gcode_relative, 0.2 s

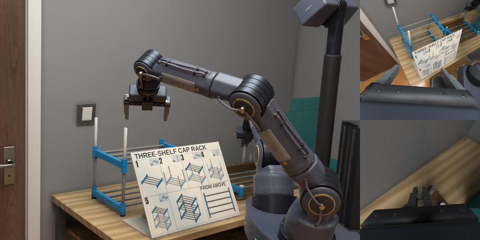R -46 -934 150, -5 -64 -77, -100 8 0, 11. L 522 -104 423, -4 -65 -76, -100 6 0, 110. Base. Camera 631 1385 677, -14 -97 -17, -99 13 6

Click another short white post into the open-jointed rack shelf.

T1 G91 G1 X16.8 Y9.5 Z35.4 A0.1 B0.1 C-1.5 S0.2
T2 G91 G1 X-0.4 Y0.2 Z0.2
